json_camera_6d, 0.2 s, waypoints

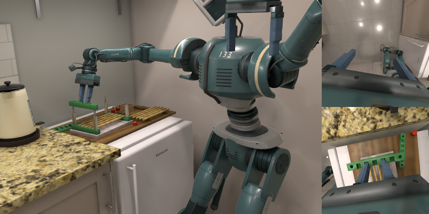R -341 -27 1517, -15 99 -1, -83 -12 55, 33. L 195 -128 733, 4 96 27, -56 -20 81, 110. Base. Camera 535, -4 -96 -27
{"right": {"position": [-0.341, -0.027, 1.517], "rotation": [-0.538, -0.093, -0.838, -0.829, -0.119, 0.546], "gripper": 0.033}, "left": {"position": [0.195, -0.128, 0.733], "rotation": [-0.830, 0.181, -0.528, -0.557, -0.202, 0.805], "gripper": 0.110}, "base": [0.000, 0.000, 0.000]}

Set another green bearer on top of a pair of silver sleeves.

{"right": {"position": [-0.342, -0.017, 1.520], "rotation": [-0.538, -0.094, -0.837, -0.829, -0.120, 0.546], "gripper": 0.027}, "left": {"position": [0.195, -0.129, 0.733], "rotation": [-0.830, 0.181, -0.528, -0.557, -0.202, 0.805], "gripper": 0.110}, "base": [0.000, 0.000, 0.000]}
